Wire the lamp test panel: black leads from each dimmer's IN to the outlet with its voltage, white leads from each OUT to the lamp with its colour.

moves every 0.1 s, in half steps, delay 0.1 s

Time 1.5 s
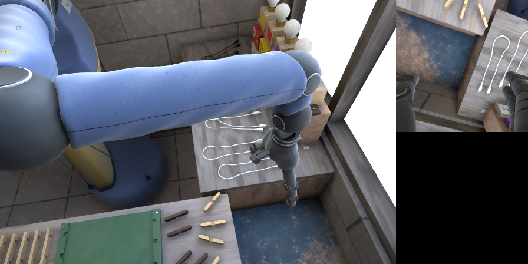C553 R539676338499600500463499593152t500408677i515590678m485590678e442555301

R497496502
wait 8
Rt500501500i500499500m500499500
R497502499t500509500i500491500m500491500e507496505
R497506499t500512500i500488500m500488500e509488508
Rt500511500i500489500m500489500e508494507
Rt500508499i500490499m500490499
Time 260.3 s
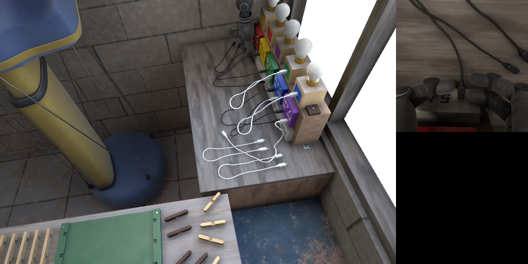C553 R543718530509600502490499599021t500478658i515521660m485521660e512573440

R483486498
R478476501500496500500
R469466511498486501500
R457458522499470503500
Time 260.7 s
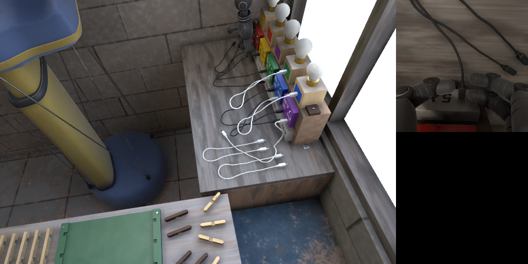C553 R540715530509600502487499599021t500478658i515520660m485521660e513570438

R448460539499454505500e502464527
R450468549497440506500e497464548
R457478562496430505500e491472569
R464490567494426506500e485482578
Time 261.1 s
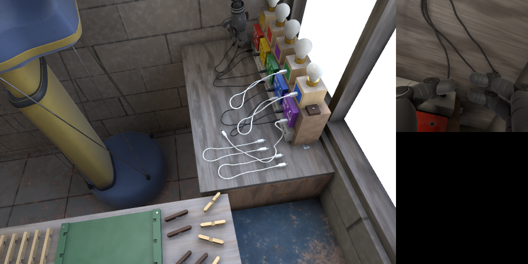C553 R530708538505600504452499588021t500478658i515520660m485521660e513562447

R471502563494428506500e480484585
R478512554496432505500
R485512543497442502500
R487514526497460502500
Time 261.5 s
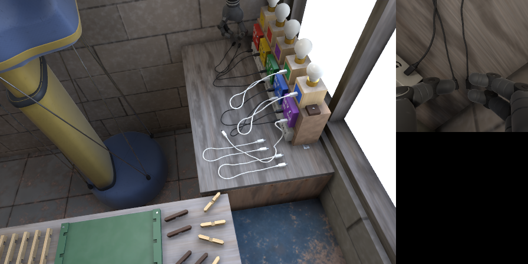C553 R526709550500600502418499557021t500478658i515520660m485521660e510559460

R494510513498478501500
hold
hold
hold
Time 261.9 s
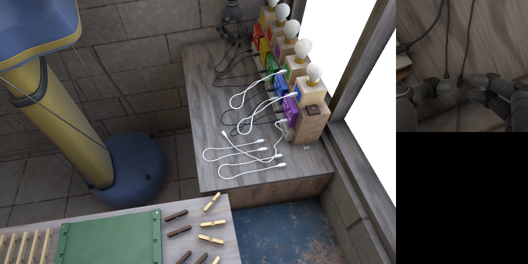C553 R524711553499600500408499539021t500478658i515520660m485521660e508560466

R497498502
R497500502
R496510498502502499500
R497524495505506497500
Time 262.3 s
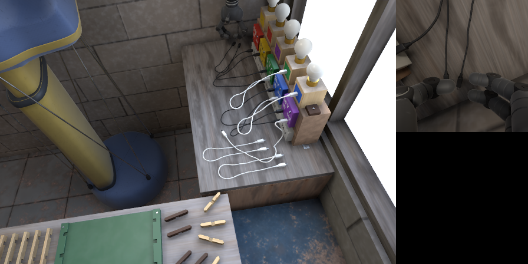C553 R524712553499600500408499539021t500478658i515520660m485521660e508560467

R495540491507508496500
R495546491509510495500
R497544495
R499530498503502498500e495524503
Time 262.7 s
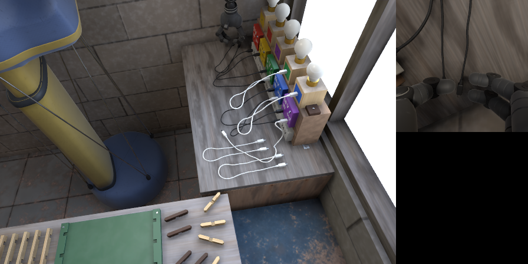C553 R524721552502600505411500545021t500478658i515520660m485521660e508568462

R497520502
R497512502
R492506502502494499500
R489500504502488499500
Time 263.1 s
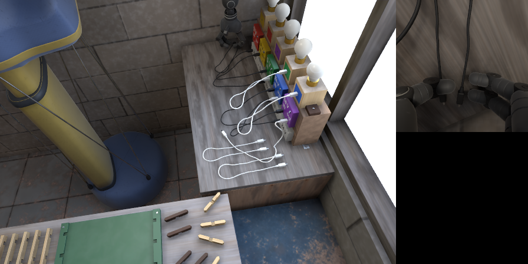C553 R524726552502600506410499544021t500478658i515520660m485521660e507570463

R483498507500482500500
R478498510500476500500
R477498513500474500500e495508507
R478498510500476500500e497518502
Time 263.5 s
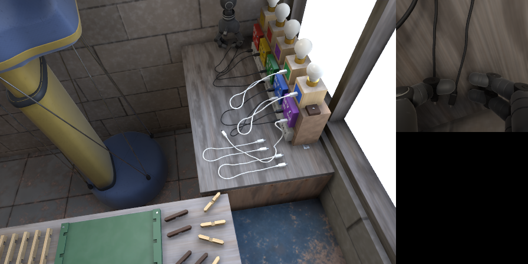C553 R520726553501600507405499530021t500478658i515520660m485521660e507569464

R482498508500480500500e497516502
R488498507499484498500
R498498504499490498500
R504498502
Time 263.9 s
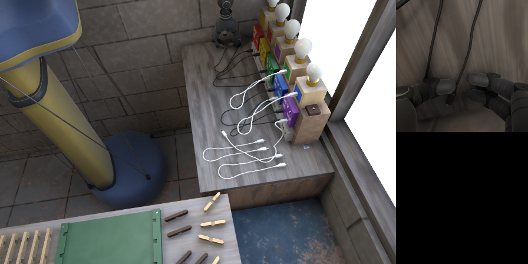C553 R517726555501600507401500517021t500478658i515520660m485521660e507570465

R508496509
R506498519
R504498523
R502498520
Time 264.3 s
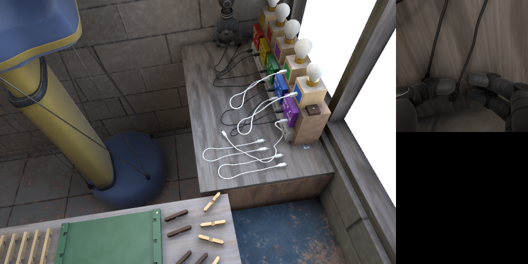C553 R519726558501600507401500516021t500478658i515520660m485521660e506571468

R502500511
R499502503500500500500
R497502499
hold
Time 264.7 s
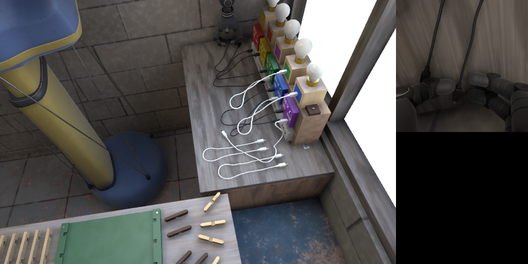C553 R520726560501600507401500516021t500478658i515520660m485521660e505572469

hold
R501498502
R505494501i500501501
R504494507500494500500
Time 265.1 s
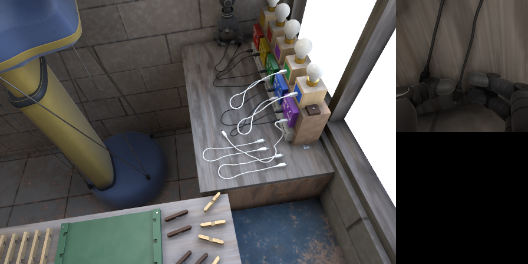C553 R520726560501600507401499516020t500478658i515520660m485521660e505572469

R500496512500490500500
R499500510
R500502504
hold
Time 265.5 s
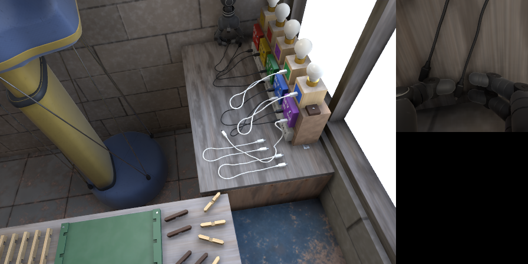C553 R521726561500600507401499512021t500478658i515520660m485521660e504572471

R497500499
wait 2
R499500498t500504500i500496500m500496500
R501500497t500505500m500495500
R502500496
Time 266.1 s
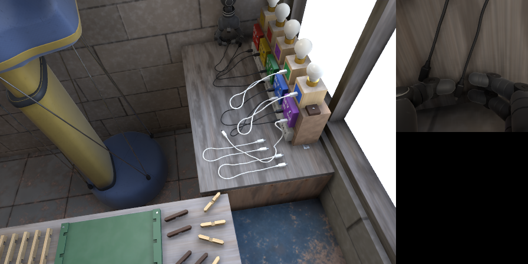C553 R521727561500600507401499512017t500479658i515519659m485519660e504572471

R503498498t500504500i500496501m500495500
Ri500496501m500495500
Rt500503500i500496501m500495500
Rt500498500i500496501m500501500
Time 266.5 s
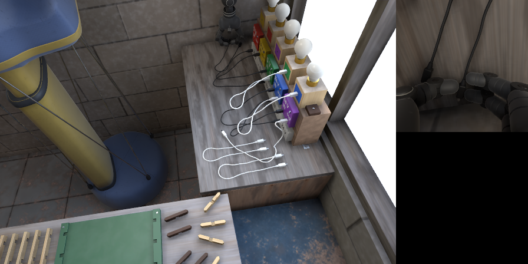C553 R522727561500600507401499512008t500483659i515514660m485514660e504572471

Ri500495501m500501500
Ri500495500
Ri500495500
Ri500495500
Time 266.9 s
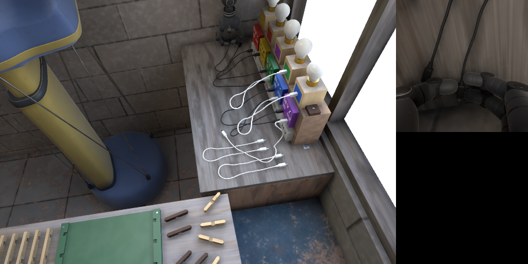C553 R522726561500600507401499512009t500481659i515510660m485515660e504572471

Rt500502500i500499500m500499500
R497500499t500508496i500496497m500494497
Rt500515492i500491494m500488494
Rt500519489i500486492m500485492
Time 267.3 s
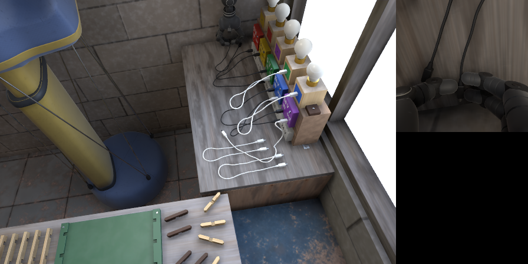C553 R522727561500600507401499512007t500482658i515508660m485514660e504572471

hold
Rm500485492
Ri500486492
Rt500516490i500487493m500486493
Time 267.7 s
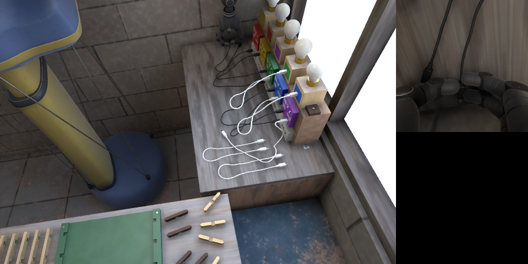C553 R522727560500600507401499512004t500484658i515508659m485513660e504572471

Rt500513493i500489495m500489495
hold
Rt500516490i500487493m500486493
R496492498t500518489i500485492m500485492
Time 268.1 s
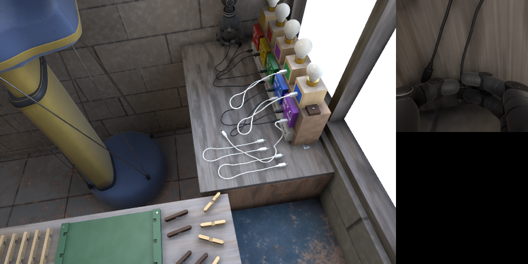C553 R522727560500600507401499512004t500484658i515508660m485513660e504572471

R494480494
R493462483t500517490i500486492
R490450471500504500500t500514492i500489494m500488494
R489444453500518500500e524462449
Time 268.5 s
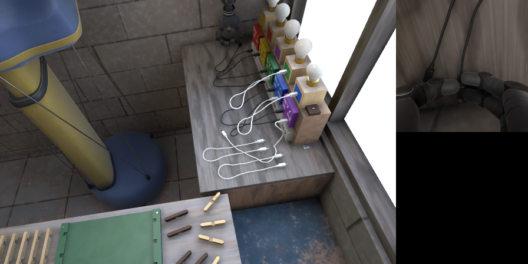C553 R521722558501600507401500512004t500484658i515508660m485513660e507566465

R486450443500532500500
R487460441500548500500
R487472441498560501500t500516491i500487493m500486493
R489480441498566501500t500518489i500486492m500485492e512512433
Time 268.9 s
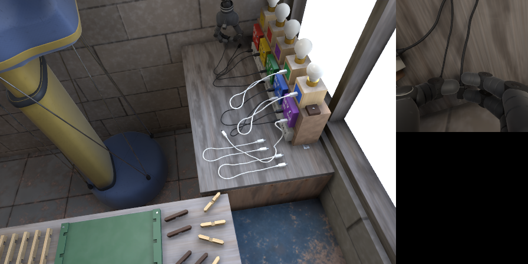C553 R519713547503600507406500534004t500484658i515508660m485513660e511562453

R492484442500570500500i500485491m500484491e510514437
R495488443500570500500t500519488e507518440
R497492442500570500500e505522444
R499500438498568501500e503526441
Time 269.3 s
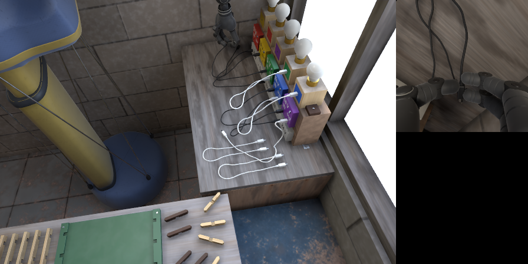C553 R518709535506600505435500576003t500484659i515508660m485513660e514564439

R504506438500562500500e501526442
R512514433500550500500e499526443
R522520430498538501500e499520445
R532524427498522501500e499514445
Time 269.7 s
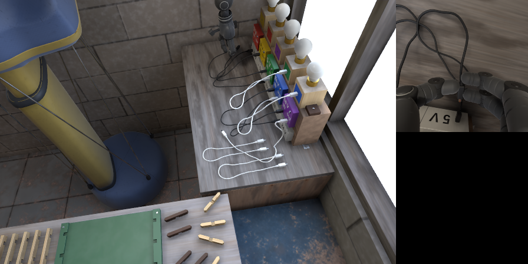C553 R520711519507600502478500598003t500485659i515508660m485513660e514570423

R543522429t500517489i500486492m500485492
R553518435499502498500t500514492i500488494m500488494
R559514446i500489494
R556508465
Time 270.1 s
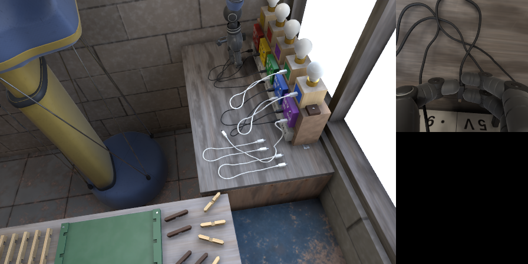C553 R530716504507600501485500599004t500484659i515508660m485513660e514571412

R548506484t500514492e500500500
R535502496
R520500502
R508498502
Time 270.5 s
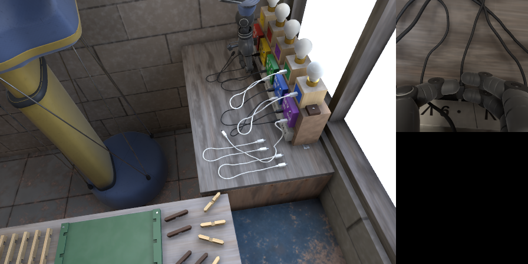C553 R539718501507600501485500599004t500484659i515508660m485513660e514571412

hold
R498496501
hold
hold
R501496502
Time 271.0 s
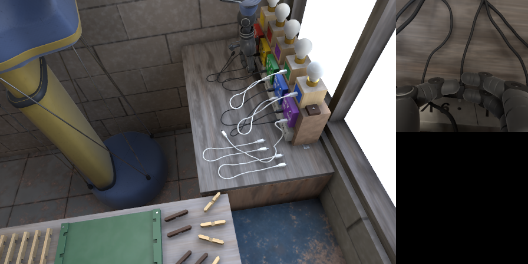C553 R540718501507600501485501599004t500484659i515508660m485513660e514571412

R505496501
R510496501502500499500
R510496501
R510498501501498497500
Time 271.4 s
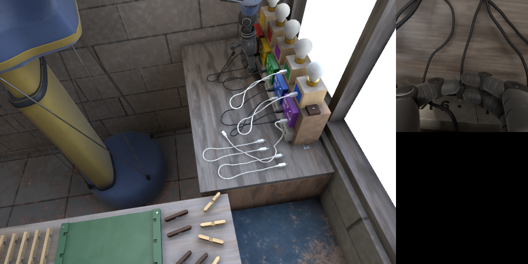C553 R542718501508600501485500599004t500484659i515508660m485513660e514571412

R508498502
R508496502
R509496504
R511496503
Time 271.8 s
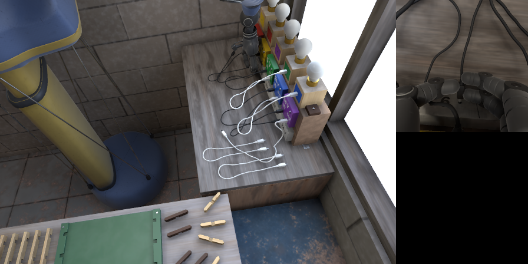C553 R545718501509600501484500599004t500484659i515508660m485513660e514571413

R511496503t500515491i500488493m500487493
R511496503t500516490i500487492m500486492
R514496504t500518488i500485491m500484491
R518496503t500519488
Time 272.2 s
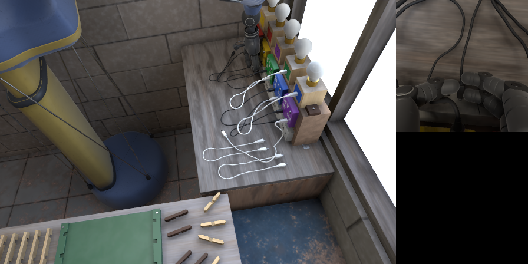C553 R546718501509600501484500599004t500484659i515508660m485513661e514571414

R518496503
hold
hold
R515494503500500507500
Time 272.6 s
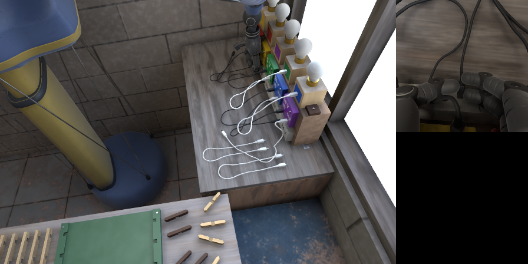C553 R547718501509600501484500599004t500484659i515508660m485513660e514572414

R515492503498500513500
R515494503499500505500
R515498503501500495500
R514500501502500487500e501496497
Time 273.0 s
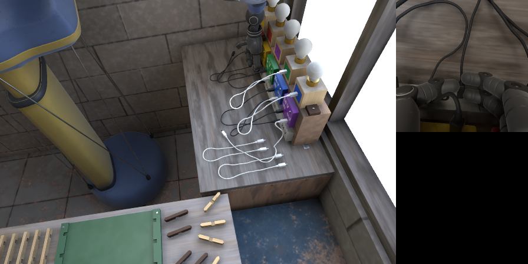C553 R547718502505600501484500599003t500484659i515508660m485513660e514572415

R514500501503500485500
R515500503500500496500
R515496503500500507500
R515496503500500507500
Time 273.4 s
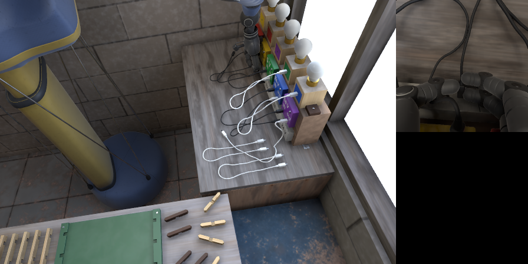C553 R547718502512599502484500599004t500484659i515508659m485513661e514571414

R515496503499500503500
hold
hold
R498498501
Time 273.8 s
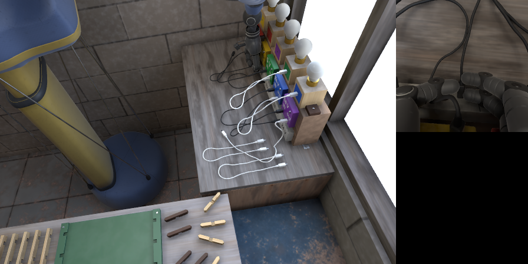C553 R547718502509600501484500599004t500484659i515508659m485513660e514571415

hold
hold
hold
R496496500
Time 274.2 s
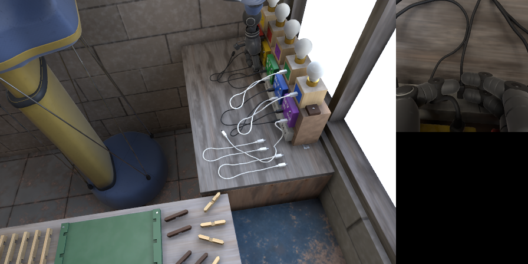C553 R547718501509600501484500599003t500484659i515508660m485513661e514571414

hold
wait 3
Rt500517490i500487493m500486492
Rt500508494i500497496m500494495
Rt500497499i500508499m500504498
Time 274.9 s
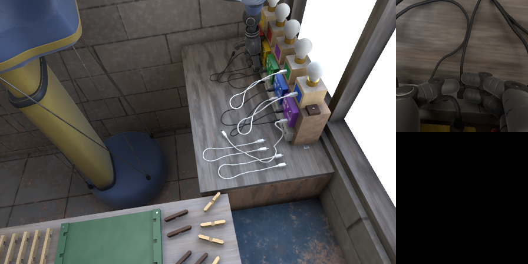C553 R547718501509600501484500599003t500485659i515508660m485513661e514571414

Rt500493500i500512500m500507499
Rt500492501i500513501m500507500
Ri500508502m500506501
Rt500496500i500503500m500502500
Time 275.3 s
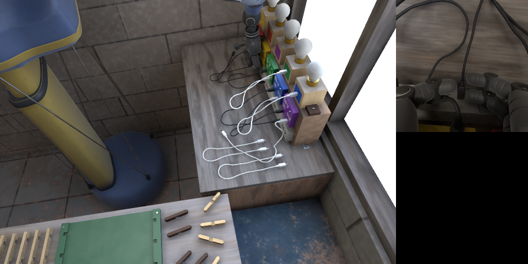C553 R546718501509600501484500599019t500478659i515520660m485520660e514571414

hold
R503498501i500499500m500499500
R507498500
R503496501
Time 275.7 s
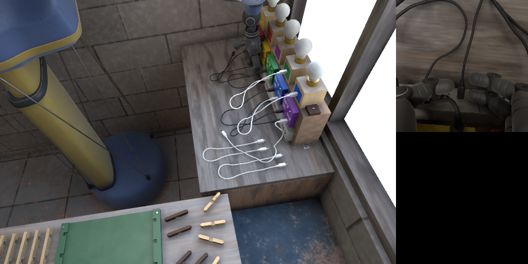C553 R547718501509600501484500599023t500476658i515521660m485521660e514571414

R493492500t500500501
R483486498t500501501
R475480496
R455474494t500502500
